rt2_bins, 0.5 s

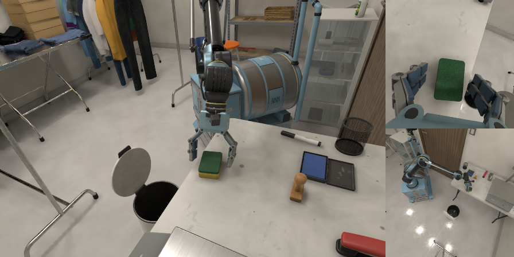R 622 888 776, 27 35 -90, 80 -59 1, 108. Camera 809 1402 1295, -21 -79 -58, -95 31 -8

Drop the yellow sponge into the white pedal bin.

0 128 128 128 128 128 128 112
